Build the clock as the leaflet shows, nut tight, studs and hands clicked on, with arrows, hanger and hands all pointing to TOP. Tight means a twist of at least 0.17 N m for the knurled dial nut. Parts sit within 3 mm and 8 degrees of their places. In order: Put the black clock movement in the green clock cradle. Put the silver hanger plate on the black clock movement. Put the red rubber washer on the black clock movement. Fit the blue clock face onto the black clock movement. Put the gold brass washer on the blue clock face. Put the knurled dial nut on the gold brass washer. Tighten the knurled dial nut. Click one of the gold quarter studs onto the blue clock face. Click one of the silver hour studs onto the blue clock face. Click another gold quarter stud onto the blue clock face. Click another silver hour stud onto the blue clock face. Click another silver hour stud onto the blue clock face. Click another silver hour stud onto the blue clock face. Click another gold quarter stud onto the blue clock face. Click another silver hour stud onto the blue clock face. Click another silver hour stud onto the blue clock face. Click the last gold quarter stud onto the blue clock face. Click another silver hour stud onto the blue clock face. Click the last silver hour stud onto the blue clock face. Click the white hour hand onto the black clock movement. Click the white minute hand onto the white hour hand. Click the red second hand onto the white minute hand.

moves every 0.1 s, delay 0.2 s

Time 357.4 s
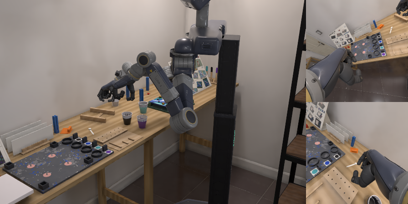C521 R431686721490593465404500529011t518529607i517565607m506543574r490540566l479539559e524662777 L466643616500600501597500475015t517474607i517432608m506456574r490460566l479461560e531651581

B503511500
B501505500
hold
hold
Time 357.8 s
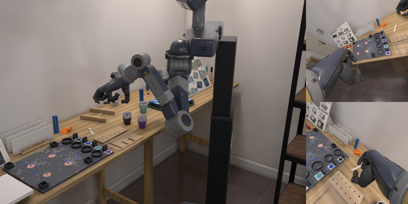C521 R427687714490593465404501529011t518529607i517565607m506543574r490540566l479539559e519662770 L461643609500600501597500474015t517474607i517432608m506456574r490460566l479461560e527651574

hold
hold
hold
hold
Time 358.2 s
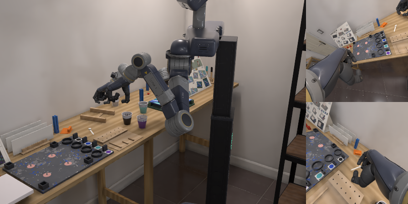C521 R427686714490593464404500529011t518529607i517565607m506543574r490540566l479539559e519662769 L461643609500600500597500474015t517474607i517432608m506456574r490460566l479461560e527651574

hold
hold
R501500501 L502500501
R501505501e499505500 L501504501e499505500
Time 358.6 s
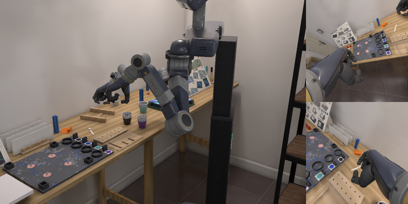C521 R427686714490593464404500529011t518529607i517565607m506543574r490540566l479539559e519662769 L461643609500600500597500475015t517474607i517432608m506456574r490460566l479461560e527651574

R501511500e499512500 L501511501e499511499
R501517500e499518500 L501517501e499517499
R501522501e501521500 L501522500e500522501
R502526501e502523499 L502526500e502527504
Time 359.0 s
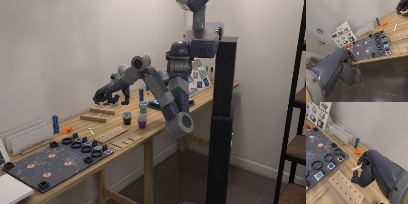C521 R427689714490593464404500529011t518529607i517565607m506543574r490540566l479539559e519664769 L461646609500600500597500475015t517474607i517432608m506456574r490460566l479461560e527654574

R502524501e501522499 L502523501e501524503
R501520501e500520500 L502519501e499520500
R501518501e499519500 L501519501e499519499
R501519500e499520500 L501519500e499519499
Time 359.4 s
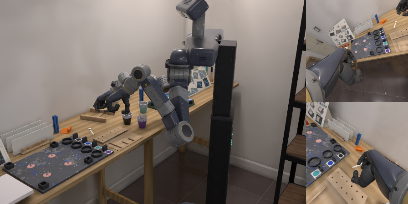C521 R427700714490593464404501529011t518529607i517565607m506543574r490540566l479539559e520674769 L461657609500600501597500475015t517474607i517432608m506456574r490460566l479461560e528665575

R501520500e500520500 L501520500e499521500
R501520501e500520500 L501520501e499520500
R501519501e500520500 L502519501e499520500
R501518501e499520500 L502518501e499519499
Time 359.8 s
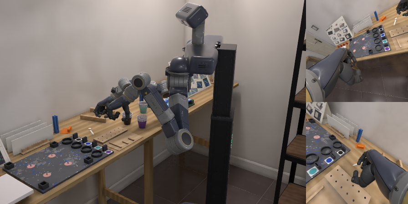C521 R427709714490593464404500529011t518529607i517565607m506543574r490540566l479539559e520683769 L461666609500600500597500475015t517474607i517432608m506456574r490460566l479461560e528674575

R502519500e499520500 L501519501e499519499
R501518500e499520500 L501519500e499519499
R501515501e498518501 L501515500e497516497
R501509501e497512501 L501508501e496509496
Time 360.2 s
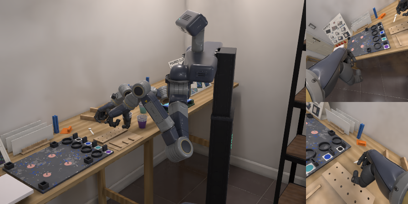C521 R427718714490593464404500529011t518529607i517565607m506543574r490540566l479539559e520692769 L461675609500600500597500474015t517474607i517432608m506456574r490460566l479461560e528683575

hold
hold
hold
hold
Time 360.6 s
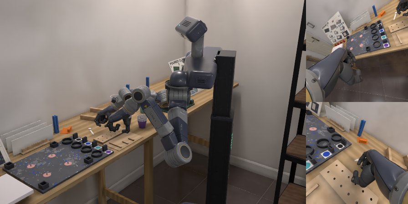C521 R427723714490593464404500529011t518529607i517565607m506543574r490540566l479539559e519698769 L461679609500600500597500475015t517474607i517432608m506456574r490460566l479461560e527687574

hold
R493500503503493499500t499497500i499503500
R485499507507485499500
R476499511511478499500i500502500
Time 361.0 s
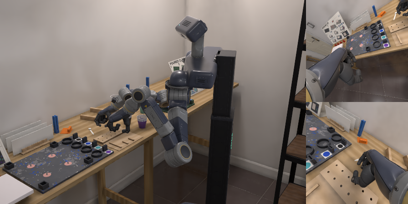C521 R426723714491593465404501527011t518529607i517565607m506543574r490540566l479539559e519698769 L461679609500600500597500475015t517474607i517432608m506456574r490460566l479461560e527687574

R470499514513472500500t500499500
R467498515514469501500
R468498514514470503500
R472497513512473505500 L502499500
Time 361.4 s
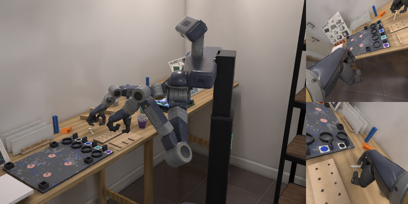C521 R415723720502598481400501491015t517526607i517568608m506543574r490540566l479539559e509687772 L461679609500600500597500475015t517474607i517432608m506456574r490460566l479461560e527687574

R478499511510478505500
R486505508506486503500
R492509505503494502500
R497507503
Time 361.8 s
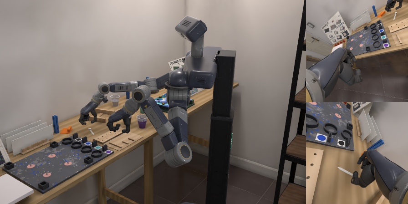C521 R403723725501600499411500455015t517526606i517568608m506543574r490540566l479539559e498676767 L461679609500600500597500475015t517474607i517432608m506456574r490460566l479461560e527687574

R501502500500499501500
hold
hold
hold
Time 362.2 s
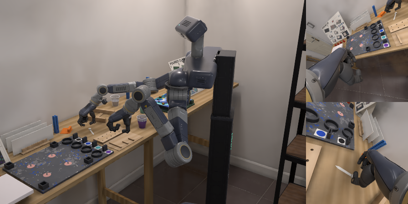C521 R401725726500600500412500452015t517526606i517568608m506543574r490540566l479539559e497676765 L461679609500600500597500475015t517474607i517432608m506456574r490460566l479461560e527687574

R501500501
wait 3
R504505506500502500500
R506512512500504500500
R507516514500504500500
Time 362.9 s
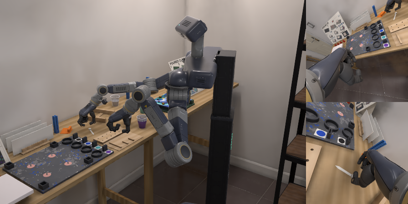C521 R401726726500600500412500452015t517526606i517568608m506543574r490540566l479539559e497676765 L461679609500600500597500475015t517474607i517432608m506456574r490460566l479461560e527687574

R506517512500504500500e506506505
R504515506
R502512502
R501506501
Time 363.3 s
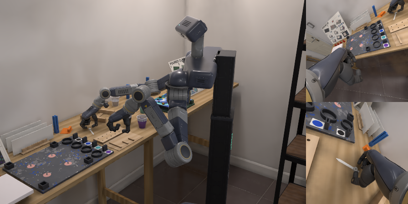C521 R404733731500600500409500458015t517526606i517568608m506543574r490540566l479539559e500679768 L461679609500600500597500475015t517474607i517432608m506456574r490460566l479461560e527687574

hold
hold
Rt500504500i500496501
Rt500505500
Ri500495500
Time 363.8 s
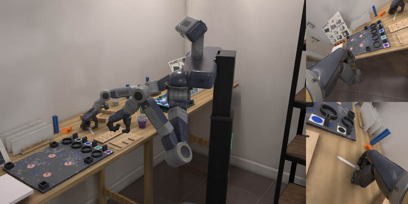C521 R404735732500600500409500458015t517526606i517568607m506543574r490540566l479539559e501680767 L461679609500600500597500475015t517474607i517432608m506456574r490460566l479461560e527687574

Ri501495500
Ri501495500
Rt500502500i500495500
Rt500503500i500495500
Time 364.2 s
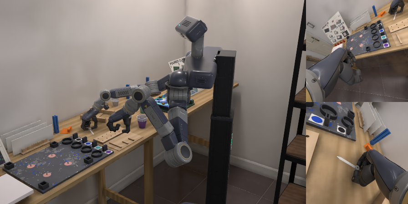C521 R404735732500600500409500458007t517531607i518562608m506543574r490540566l479539559e501680767 L461679609500600500597500475015t517474607i517432608m506456574r490460566l479461560e527687574

Rt501500499i500499499
Rt501502498i501498498m500500499r500501499l500500499
Rt501505497i501495497m500500497r500500497l500500497
R501499500
